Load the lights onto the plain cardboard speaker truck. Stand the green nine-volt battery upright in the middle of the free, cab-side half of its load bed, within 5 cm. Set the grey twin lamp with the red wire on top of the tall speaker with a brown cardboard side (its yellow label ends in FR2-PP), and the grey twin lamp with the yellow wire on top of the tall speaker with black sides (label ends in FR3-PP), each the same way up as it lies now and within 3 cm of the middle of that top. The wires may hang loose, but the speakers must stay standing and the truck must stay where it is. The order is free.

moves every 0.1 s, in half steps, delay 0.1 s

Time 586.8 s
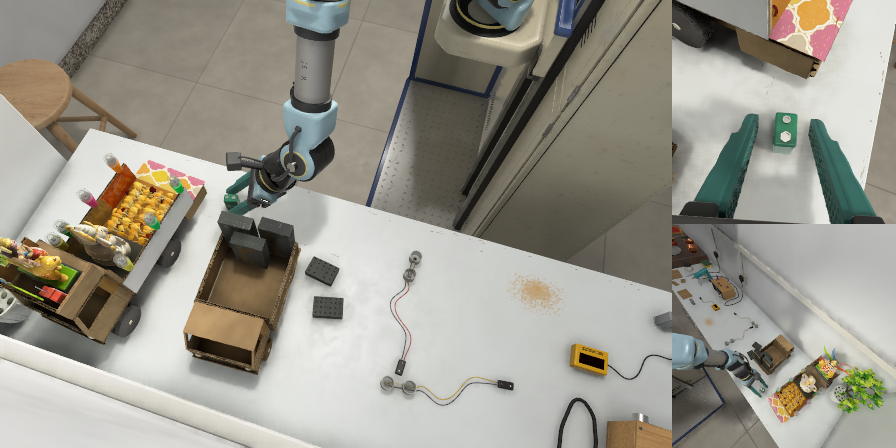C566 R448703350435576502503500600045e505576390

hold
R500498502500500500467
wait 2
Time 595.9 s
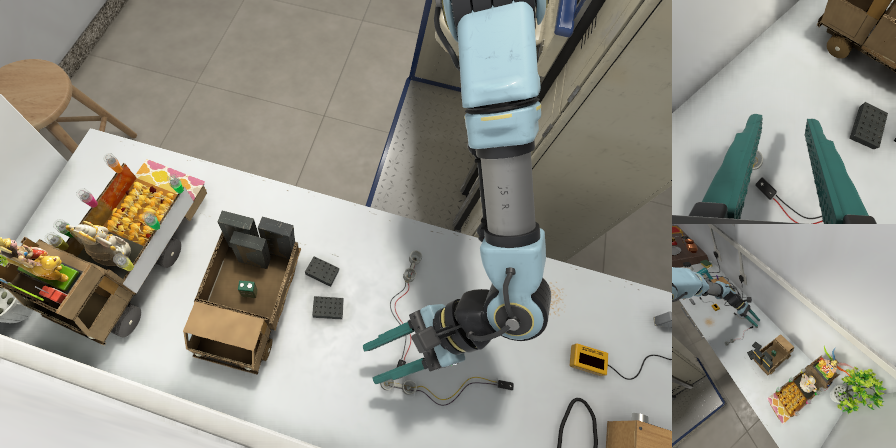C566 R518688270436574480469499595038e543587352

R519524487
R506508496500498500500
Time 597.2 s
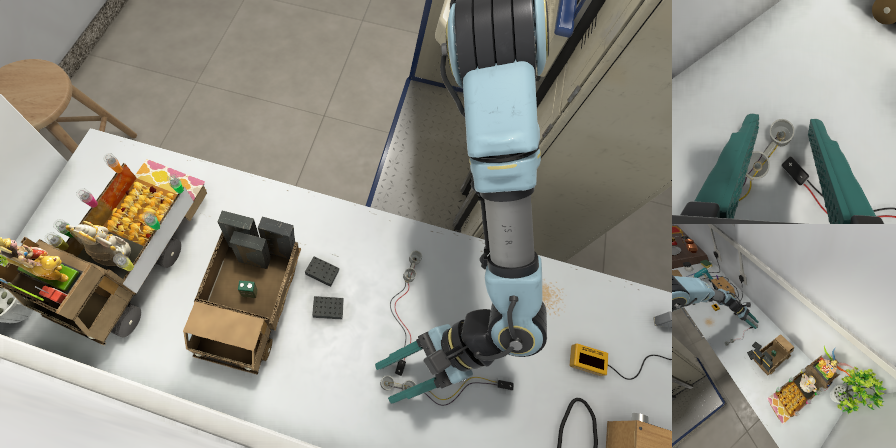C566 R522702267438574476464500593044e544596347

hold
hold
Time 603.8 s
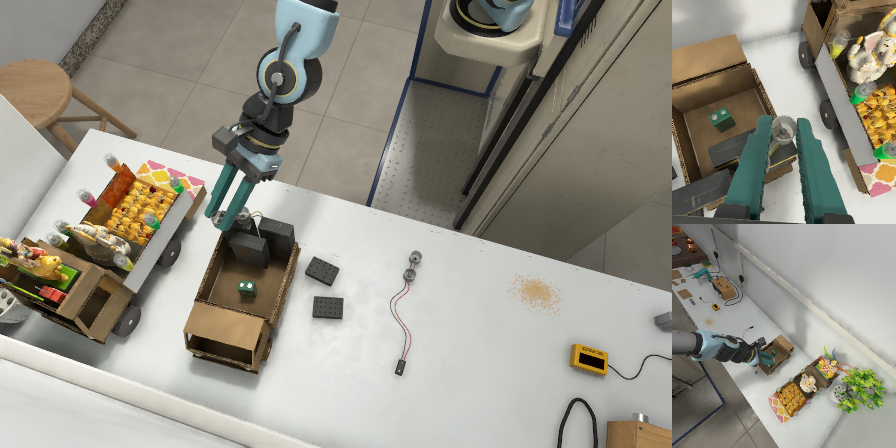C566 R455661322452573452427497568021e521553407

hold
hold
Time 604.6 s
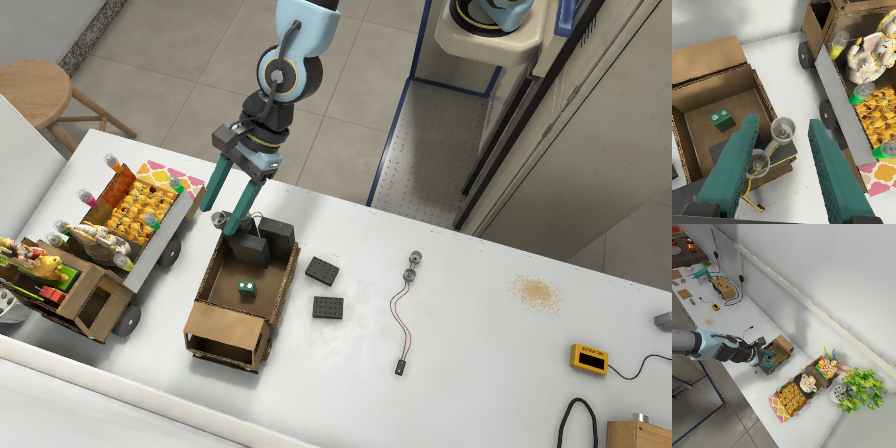C566 R456659322452573452427497568044e524551407

R514458513e556470492
R515452515e566470489
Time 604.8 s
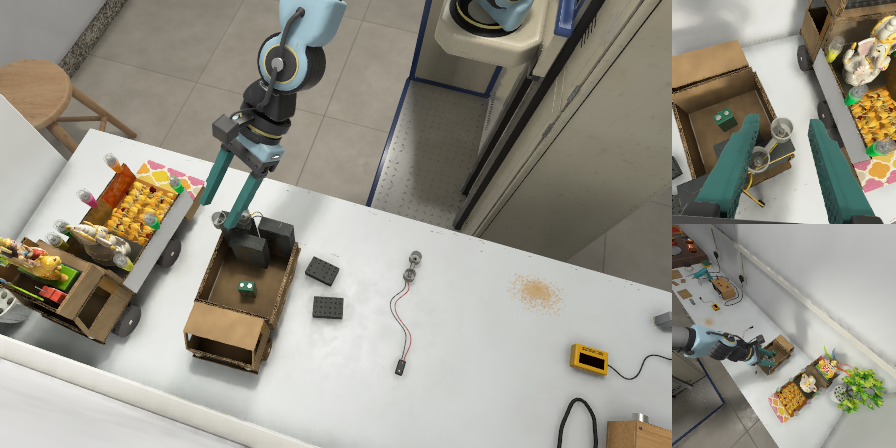C566 R457655324452573452427497568044e530548407

R514452513e544476512
R514458513e511484538
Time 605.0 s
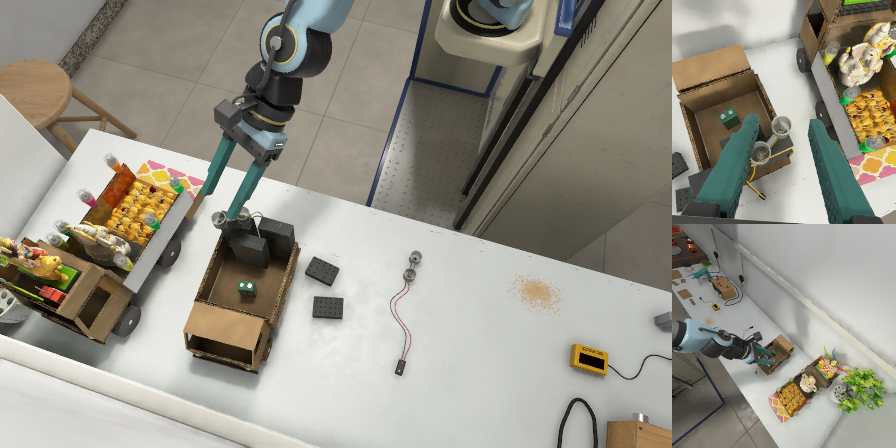C566 R458650325452573451427497568044e535545407

R513466515e496486548
R510480508e497492528
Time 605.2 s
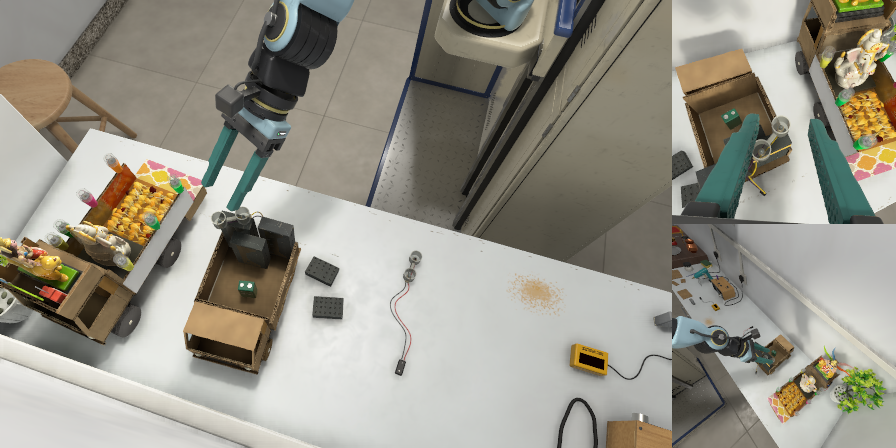C566 R460646326451573452427497568044e535544412

R504496502
hold
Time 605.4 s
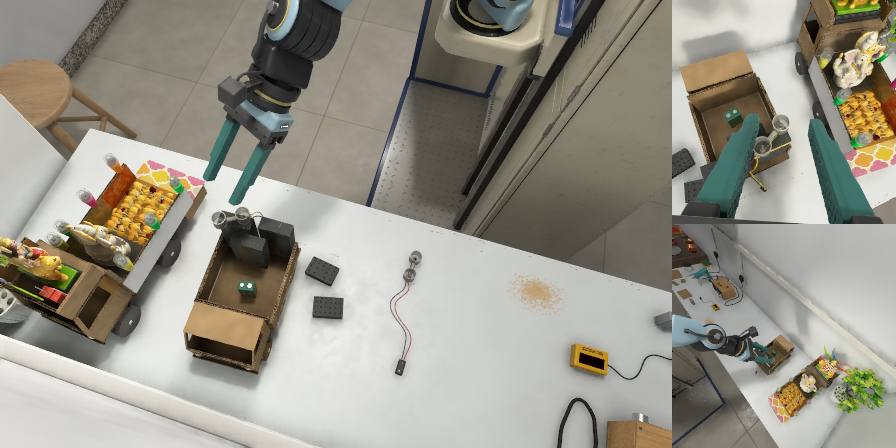C566 R460645327452573452427497568044e535544413

hold
R516508499500508500536e521498479
R536516495500518500500e542494460
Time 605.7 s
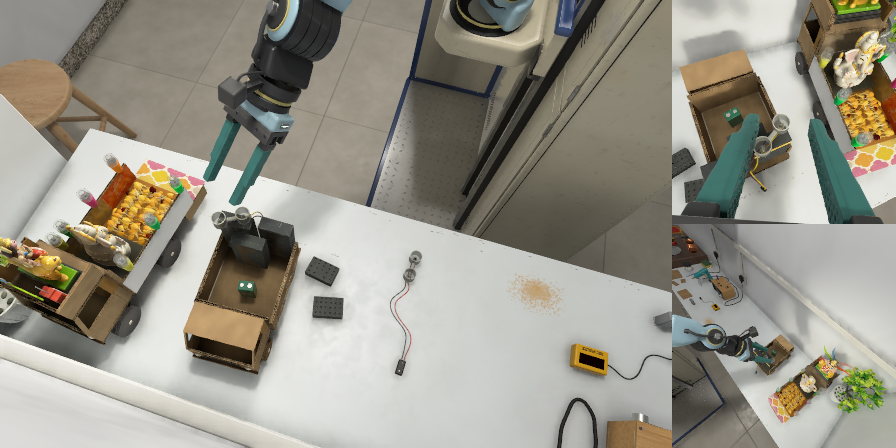C566 R460645327451573452428497569044e536543411

R556522492502526498500e548496456
R568530493500530498500e536500461
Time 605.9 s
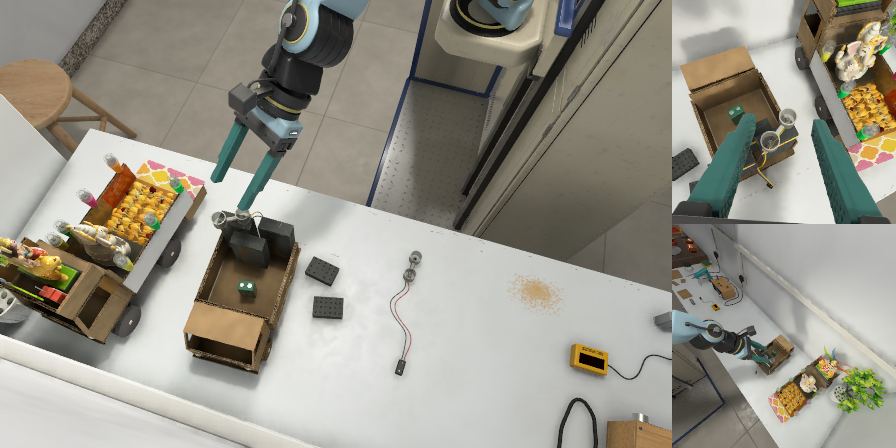C566 R465648326448573456433497574059e542543407

R574536493500534498500
R576536493500536498500
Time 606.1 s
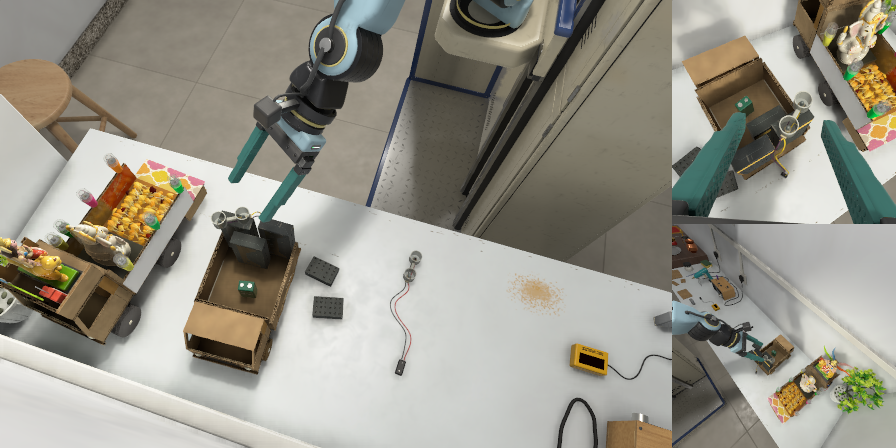C566 R473651325444574463443497582077e544543403

R578538493500536498500
R576538493500536498500
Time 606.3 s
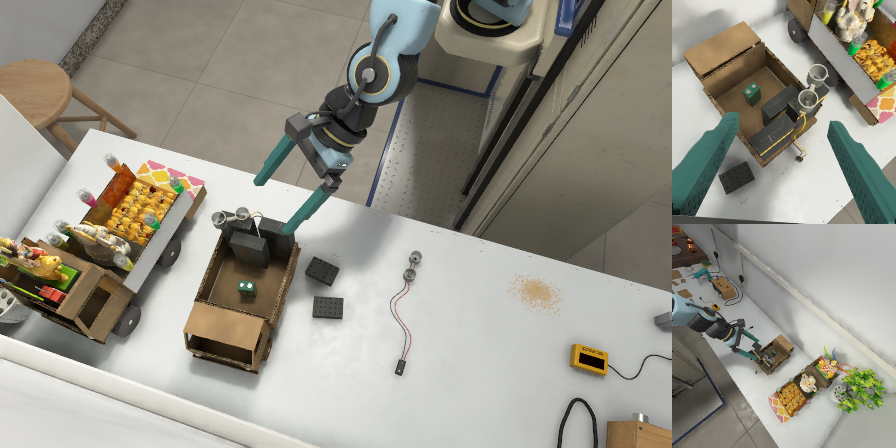C566 R482656324440574471454498589080e546544398

R578538493500536496500
R578538493500536496500
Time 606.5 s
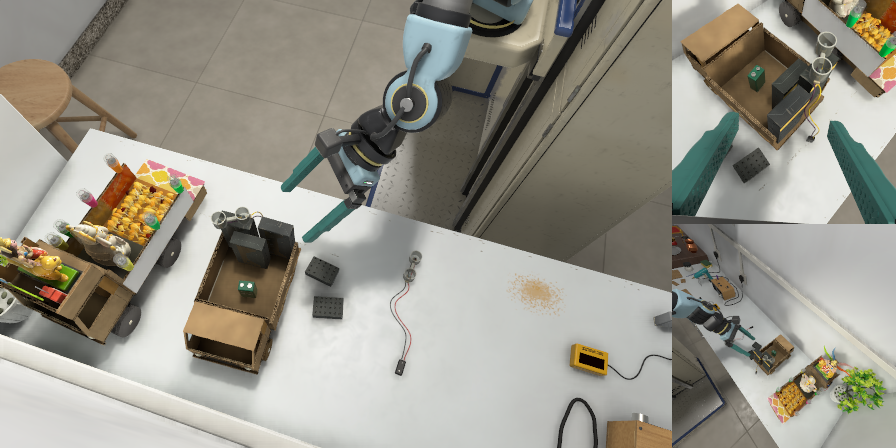C566 R490660323437575479467498594080e548546393

R578538493500534496500
R580538493500534498500
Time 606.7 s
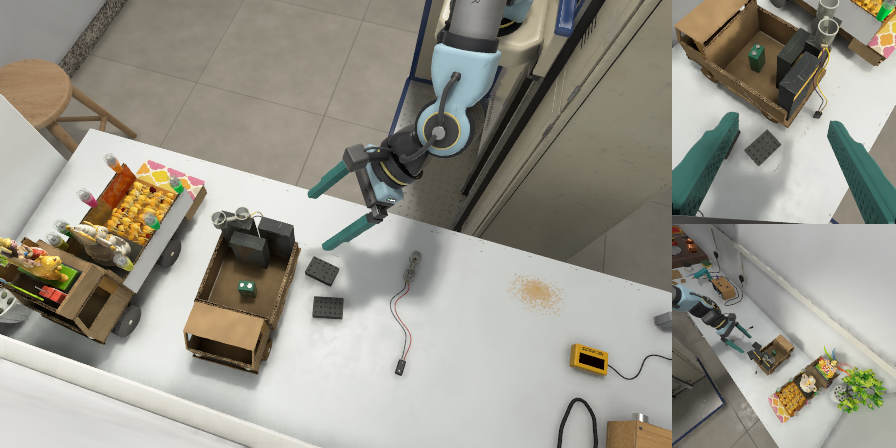C566 R499664323436576488480499598080e549549387

R580542495500536498500
R580546493500536496500
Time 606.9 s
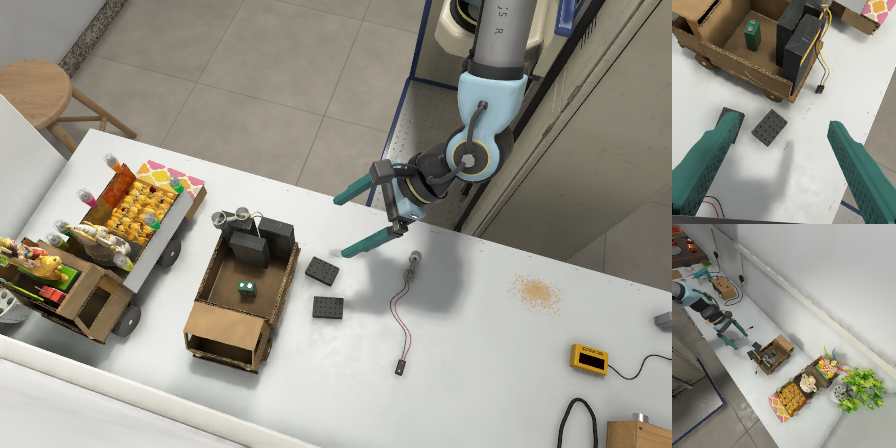C566 R508668322435576496493499600080e551552380

R580552493498536496500
R578558493498534498500
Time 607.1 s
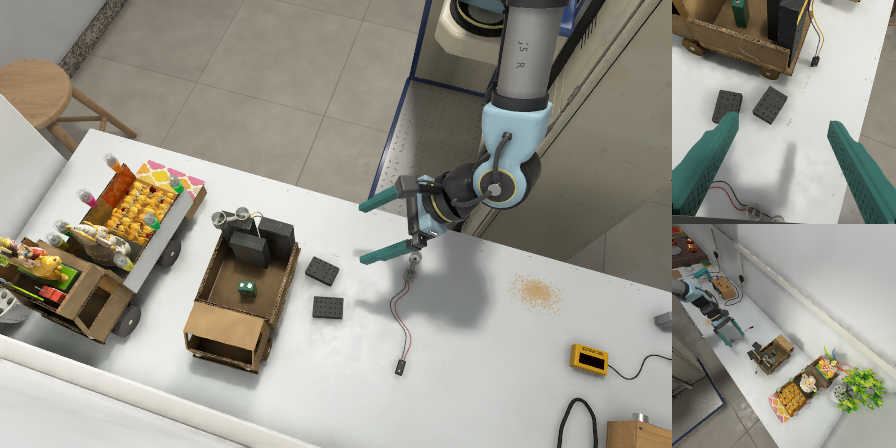C566 R516674321436577505507499600080e553557373

R576566493500532498500
R570566495500532498500e504562436
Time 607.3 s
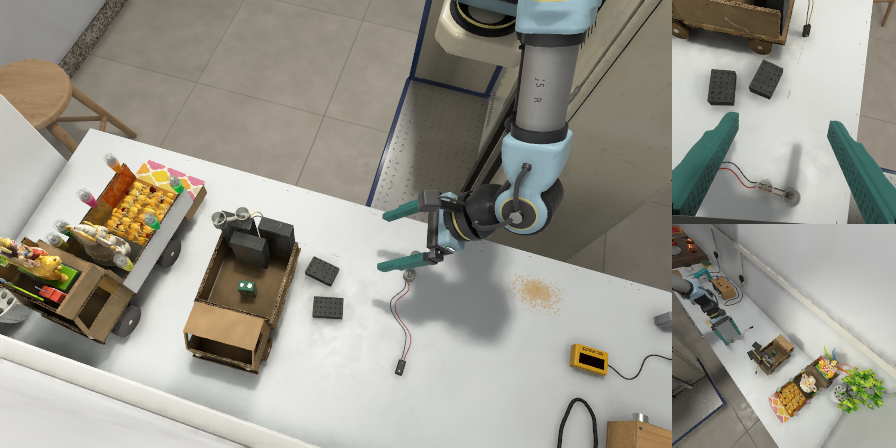C566 R525681320438577513520500598080e555563366

R558558496498526498500e500554450
R542546498498518498500
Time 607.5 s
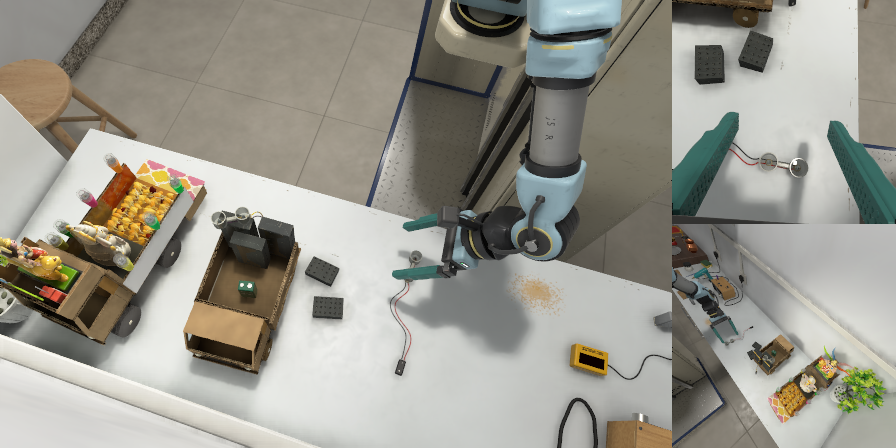C566 R532688319440578520532500595080e555570360

R522524499
R506506500500502500500
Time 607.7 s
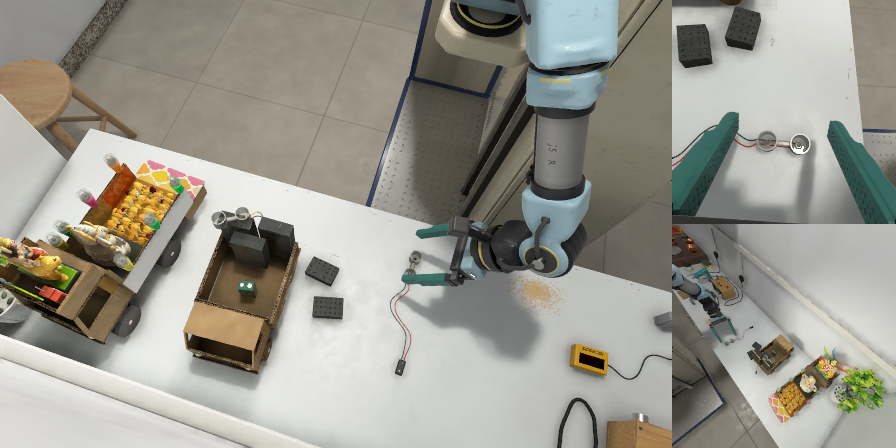C566 R537693319442578523537500593080e556572357

hold
hold
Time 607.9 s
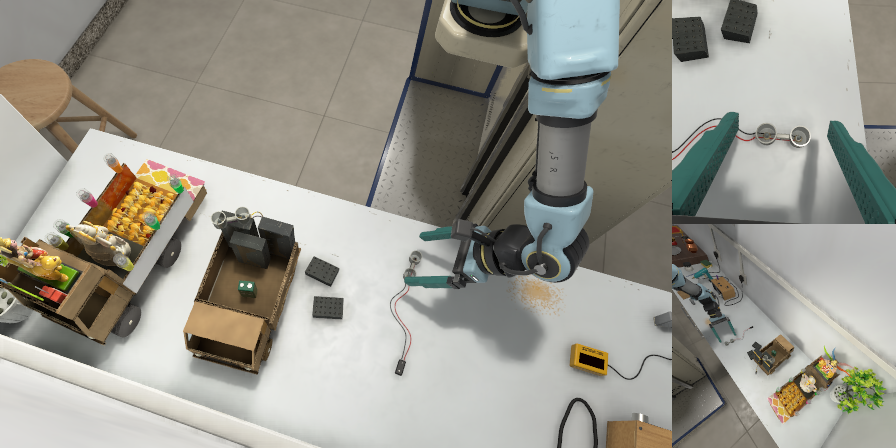C566 R537693319442578523537500593080e556573357

hold
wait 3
R500522502
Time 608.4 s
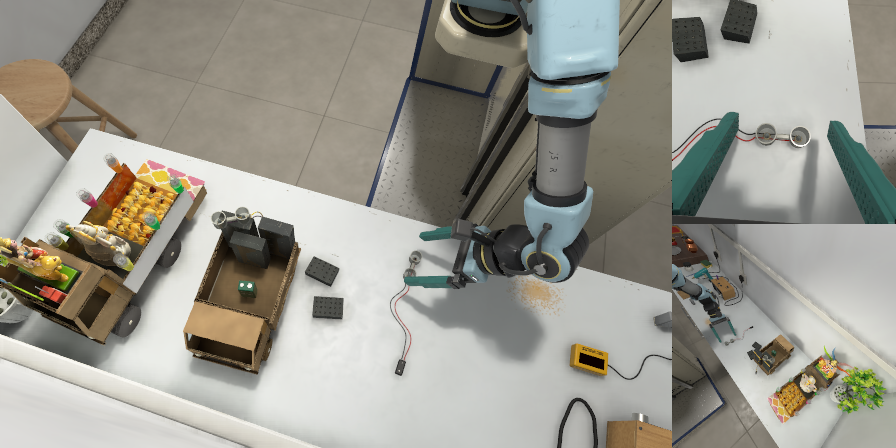C566 R537693319442578523537500593080e556572357

R500544502
R498548504
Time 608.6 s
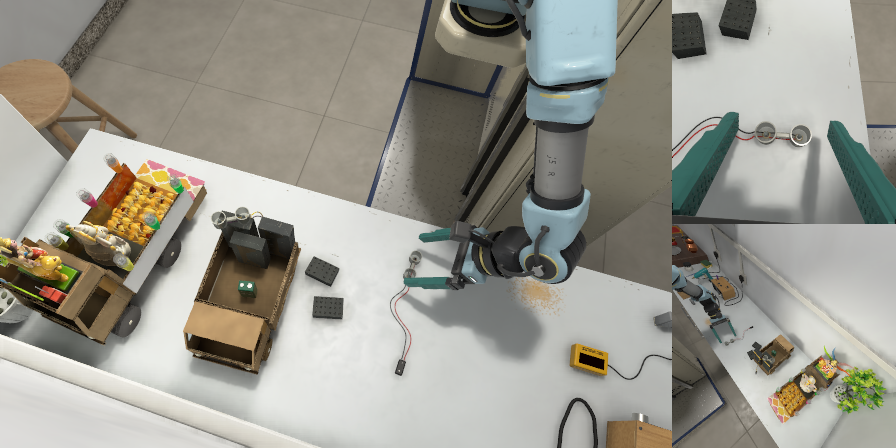C566 R537698319442578523537500593080e556576355

R496538504498500498500
R498522502
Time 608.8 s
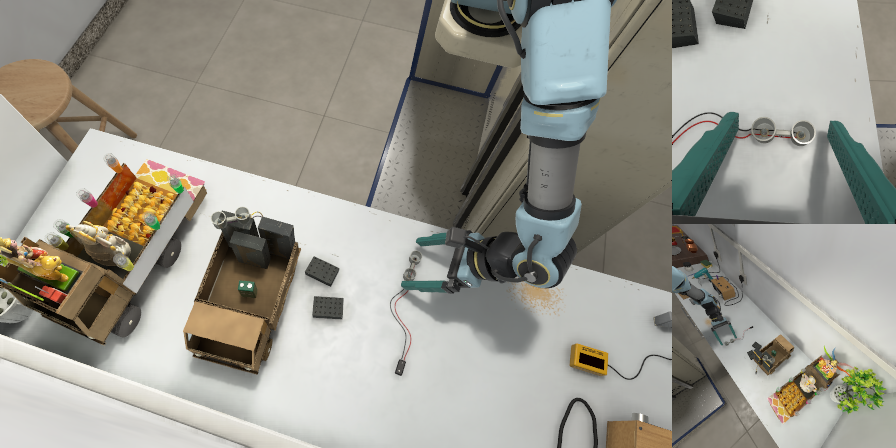C566 R536702320442578523537500593080e556578353

hold
R500500500
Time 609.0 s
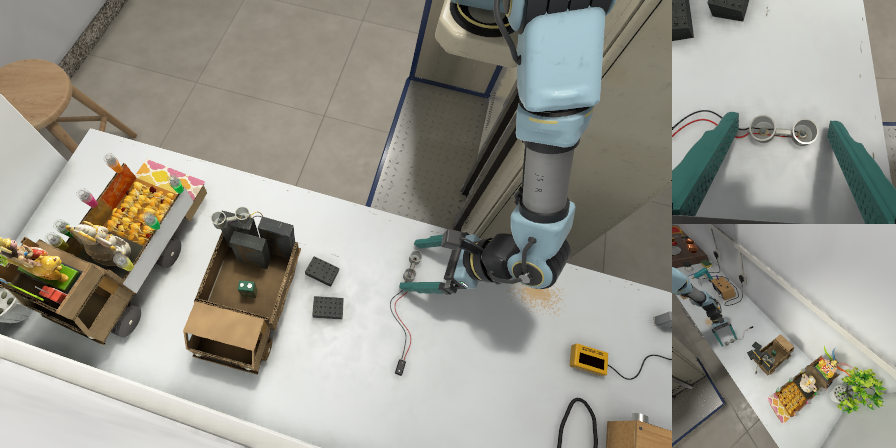C566 R536703320443579523537500593080e556579353

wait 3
R500498502500500500474
hold
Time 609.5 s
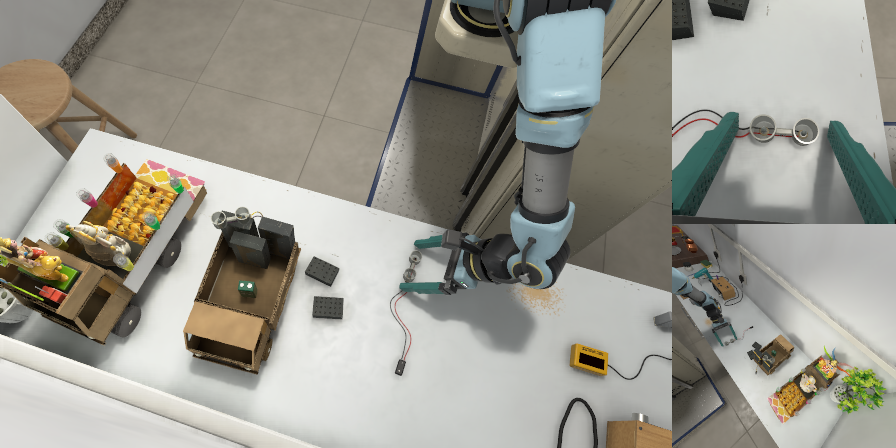C566 R536703320443579523537500593079e556579353

hold
R500498500
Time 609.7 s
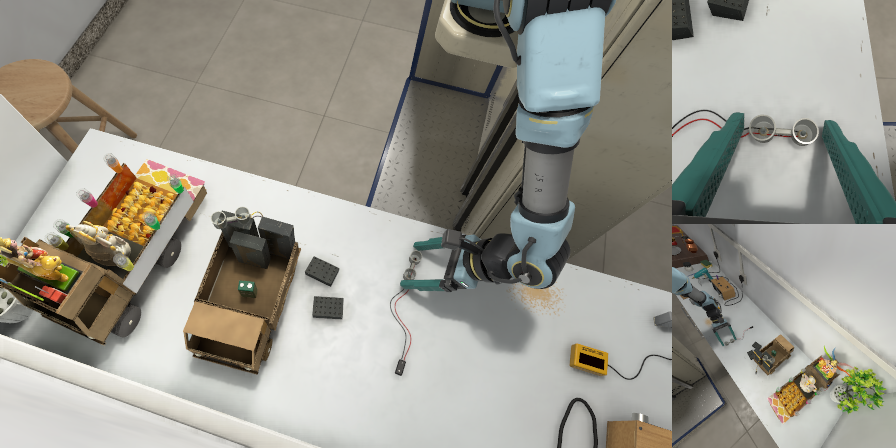C566 R536703320443579523537500593061e556579353

hold
hold
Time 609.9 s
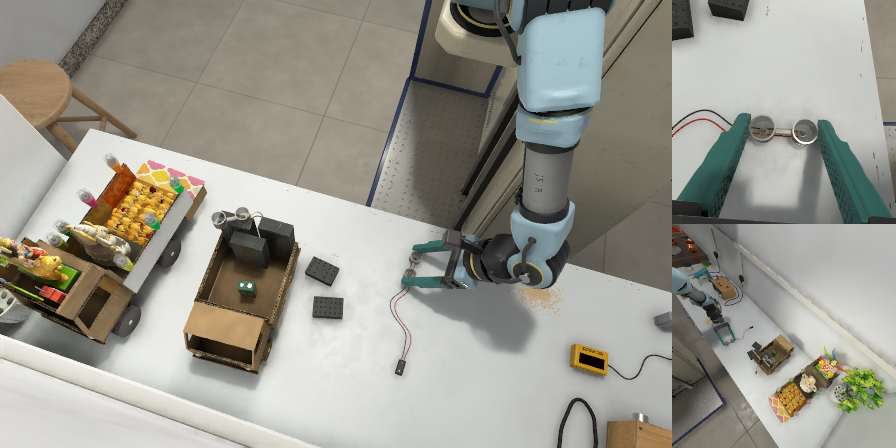C566 R536703320443579523537500593058e556579353

R500486502
R498462502500498500494
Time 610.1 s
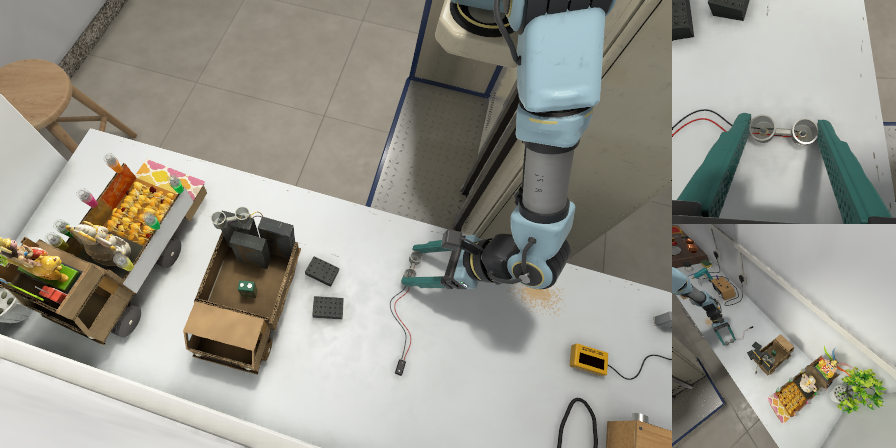C566 R536702320443579523537500593058e556578353

R494442504500488502500
R488434508502474502500
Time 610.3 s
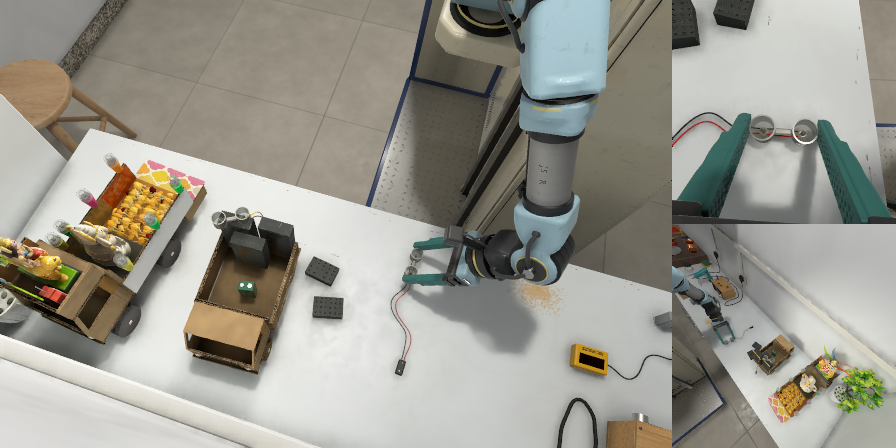C566 R535696320441578521533500594058e556573357

R482438507502466502500
R478444507502464502500
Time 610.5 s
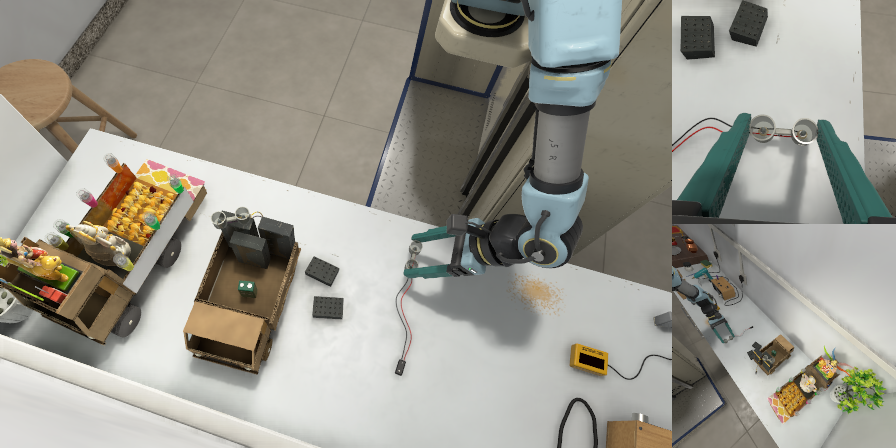C566 R534689321439578513521500598058e557567362

R478448505502464502500
R480448503500464500500
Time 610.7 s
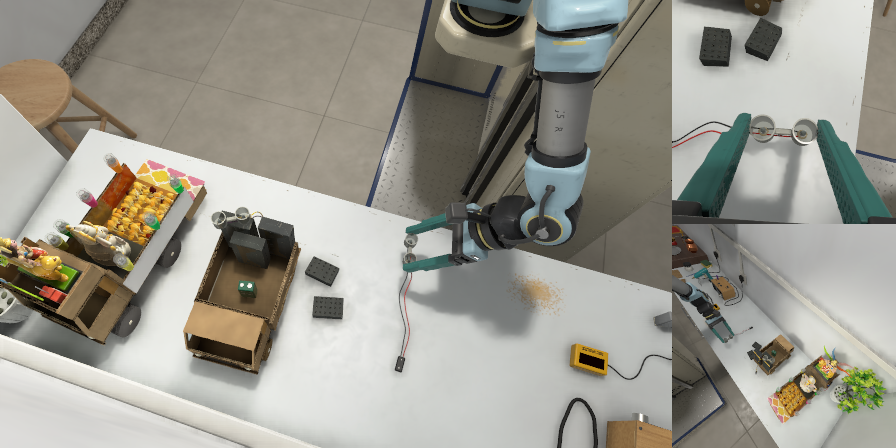C566 R531684321437577505507499600058e557561367

R480448503500462500500
R480448503500462502500
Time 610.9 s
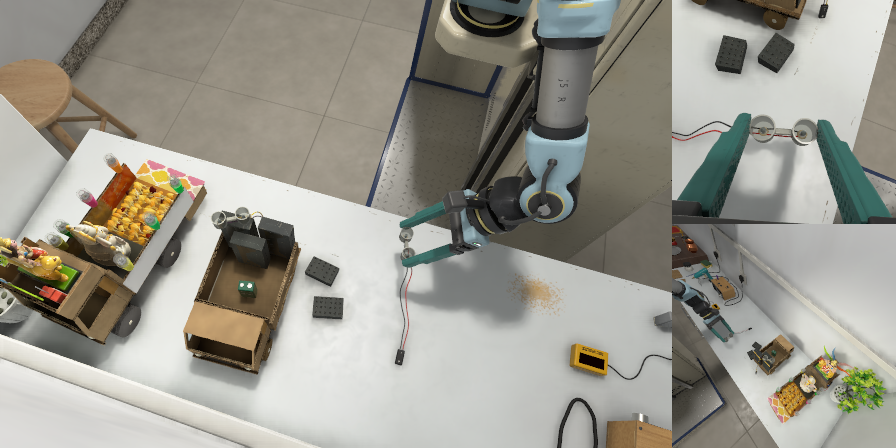C566 R529678321437578496492499600058e557555374

R478450501500464502500
R480448499500464502500
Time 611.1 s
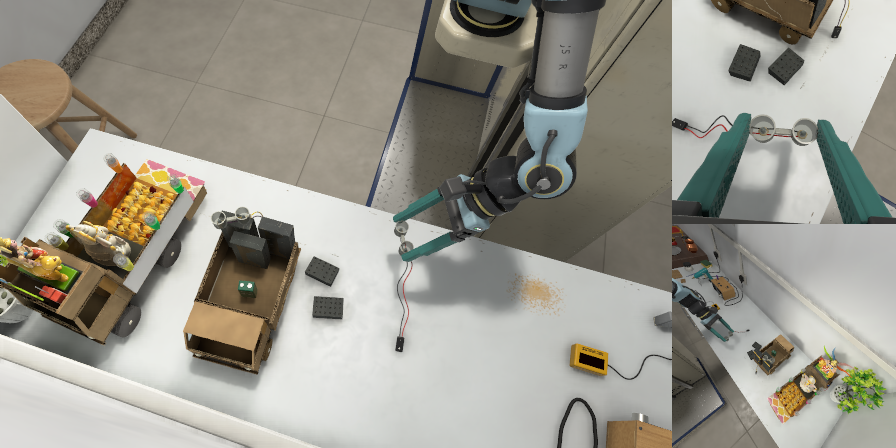C566 R527673321438577487478499598058e557551381

R480448499500462502500
R480450499500462502500
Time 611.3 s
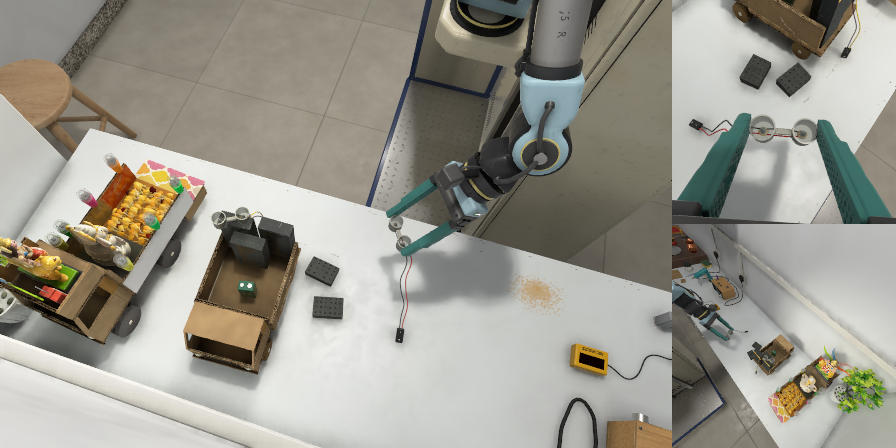C566 R525667321440577478465499593058e557546388

R478452499500464502500
R478454499500464500500
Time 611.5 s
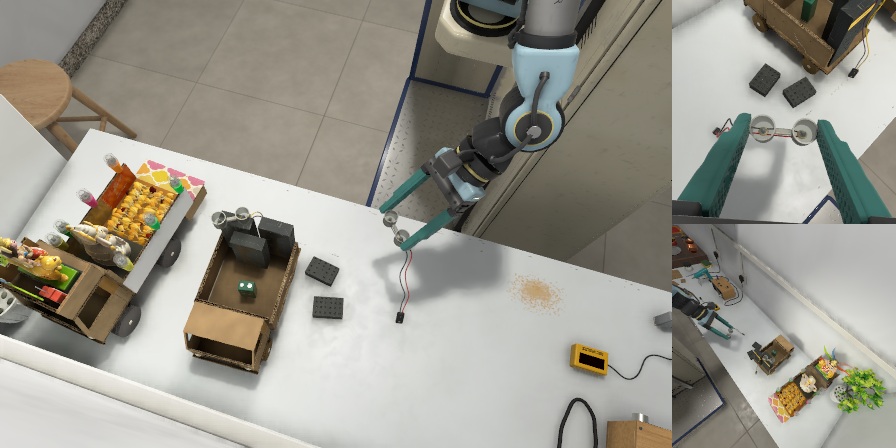C566 R522662321443576470452498588058e558543395

R478456499500462500500
R478460499500462502500
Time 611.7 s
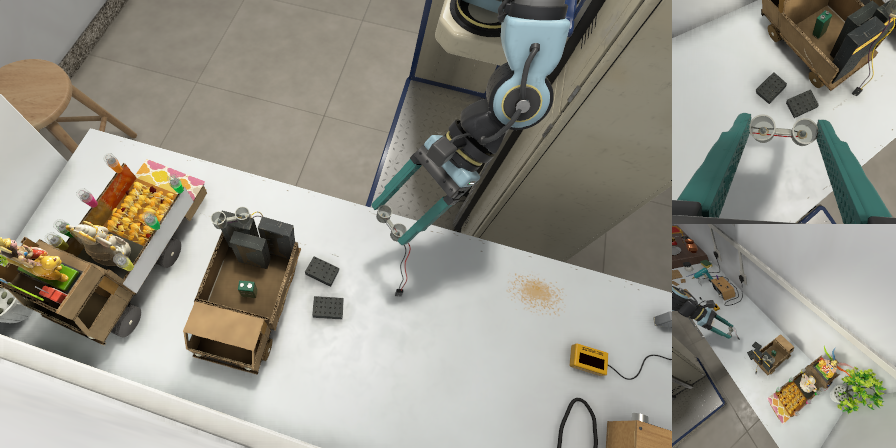C566 R520658321448576462440498580058e559540402

R476462499498462502500
R474466501498464500500
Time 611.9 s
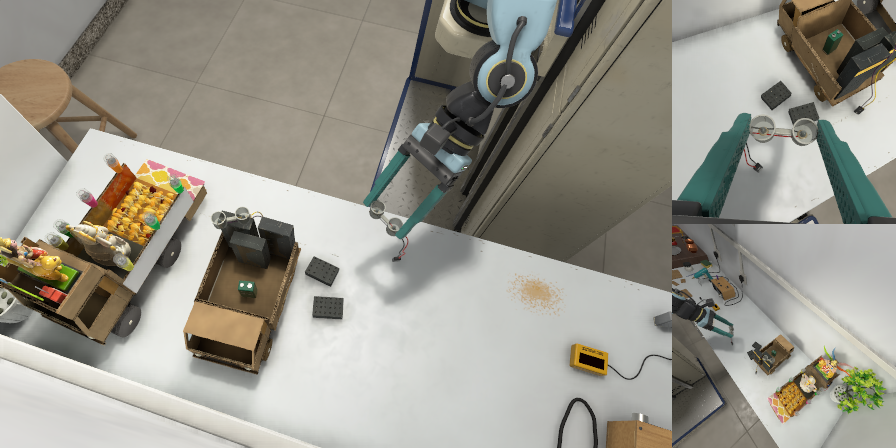C566 R517654320453576454429498570058e559538407

R474470503500464500500
R472474505500462502500
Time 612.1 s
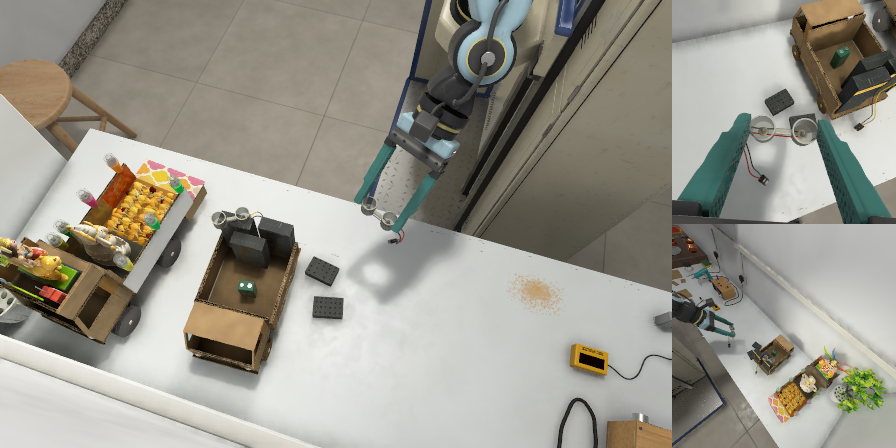C566 R515650321460576448420498560058e559537412

R474480505500466502500
R480488507500474500500
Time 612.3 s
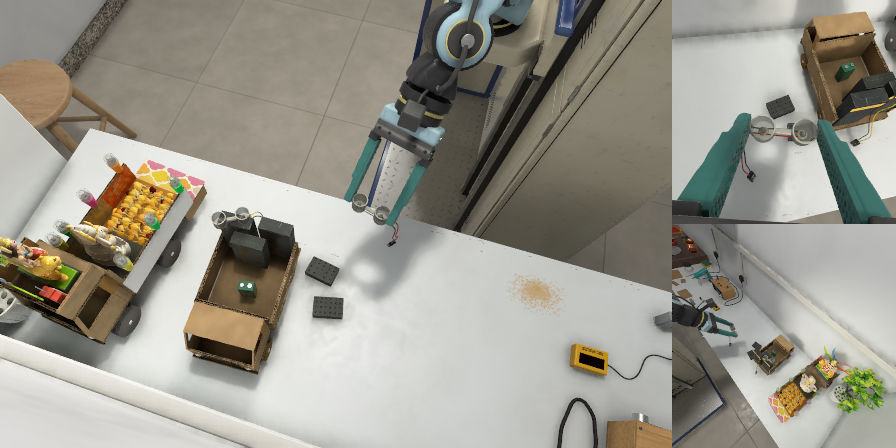C566 R512648321467575443412497548058e558536415

R484492505500480500500
R484494505500482500500
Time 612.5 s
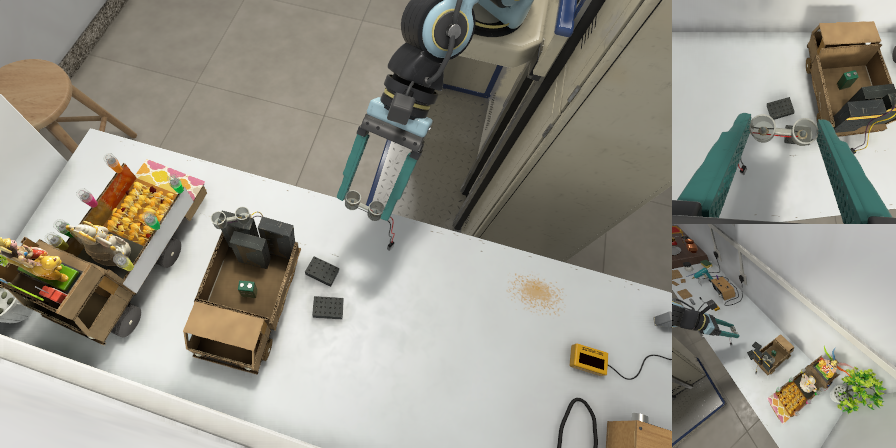C566 R510648322471576441409497541058e554536418

R484494505500482500500
R480496507500480500500
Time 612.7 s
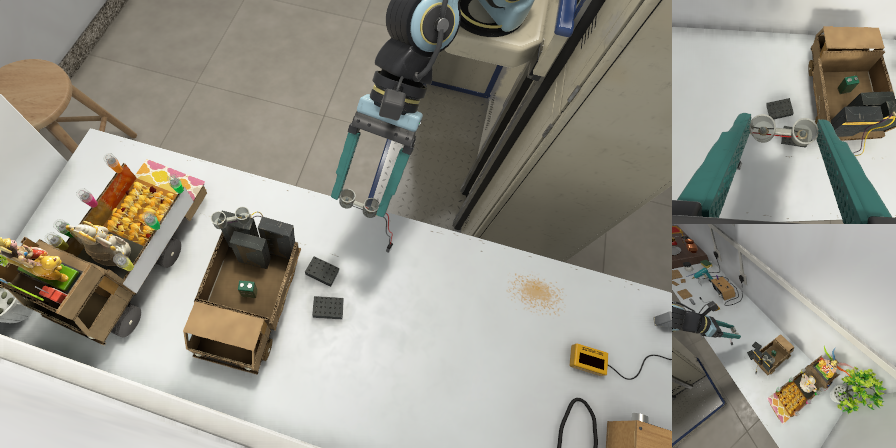C566 R508647323475576440406497535058e549537421

R476498509500476500500
R472498511500472500500
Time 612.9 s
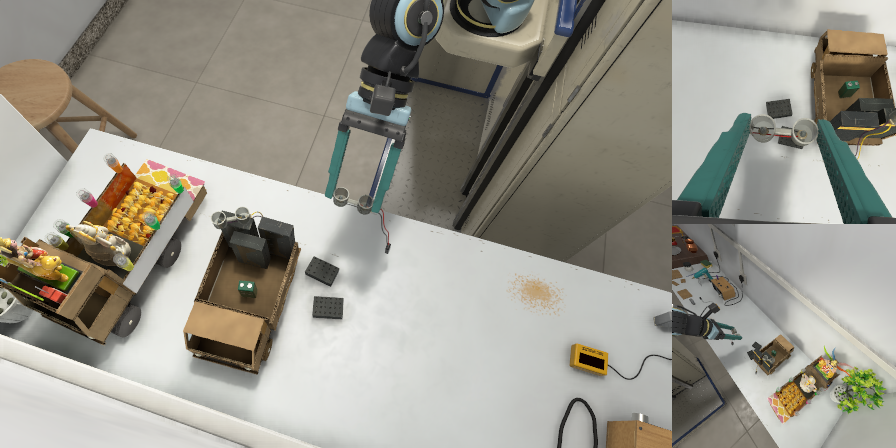C566 R506647324480576438404497527058e543538425

R467500515500468500500e436522538
R463504515500464500500e443524526
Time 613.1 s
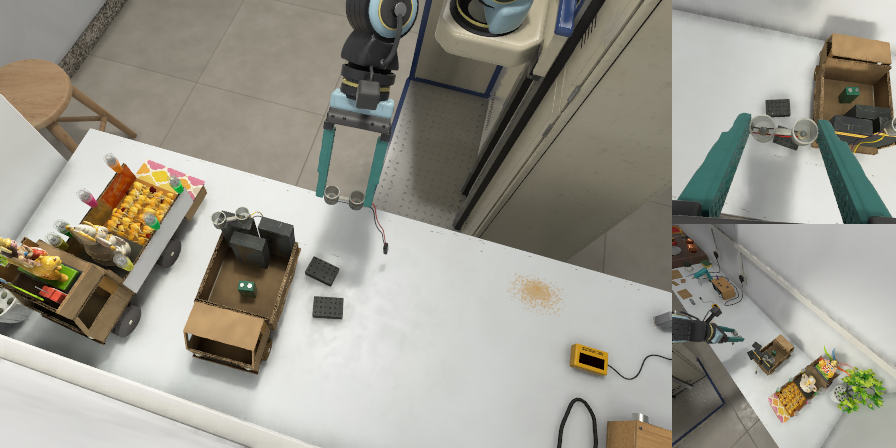C566 R502647325488576436401497515058e536541429

R460508510500462500500e448524508
R458510506502462500500e452522492
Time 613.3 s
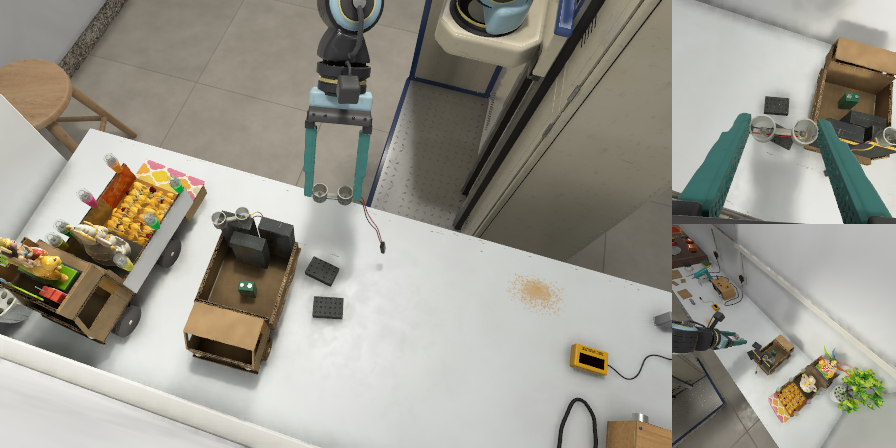C566 R498648326497576435400497500058e530543430

R456510500502464500500e457524478
R450512494504466500500e457528464
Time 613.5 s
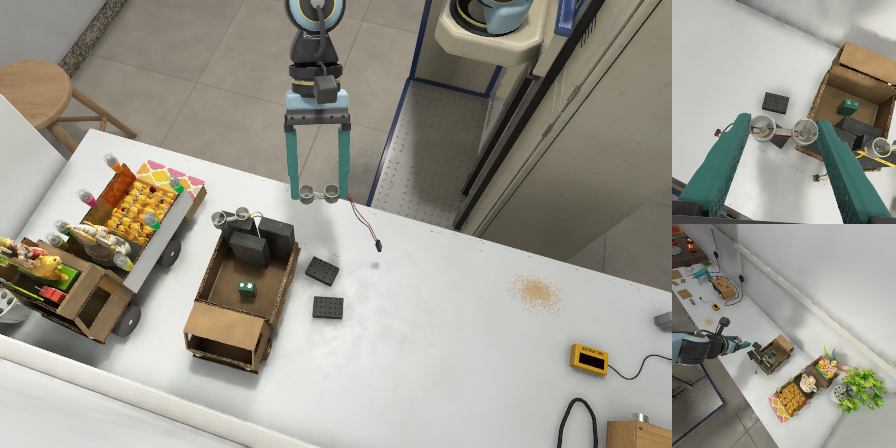C566 R493649326507576436401497486058e525546428

R445516482506466502500e456534450
R445522476506470502500e456538440
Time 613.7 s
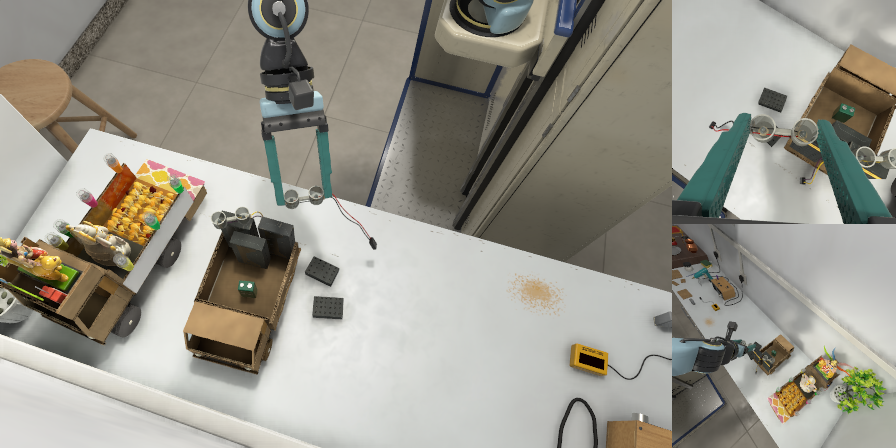C566 R487651324515577439404497473058e520550423

R453528476506478502500e464538441
R465532481504484504500e474532447
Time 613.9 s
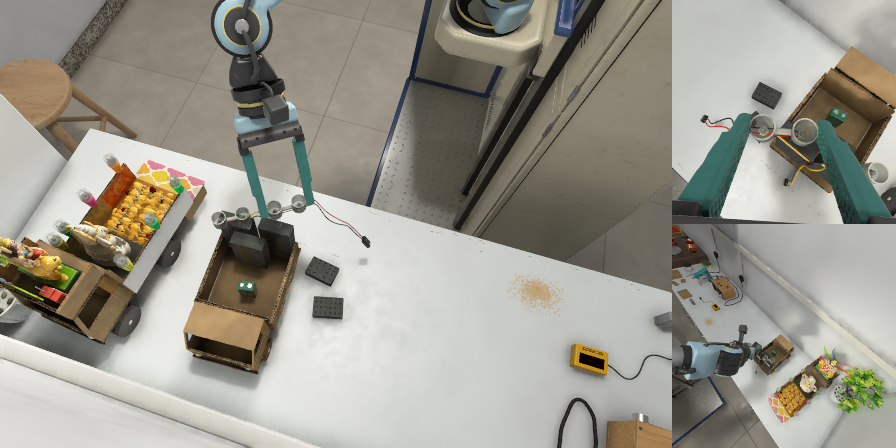C566 R481654322520579442407497464058e516554416

R480532487502490502500e483522461
R490524494e487514479
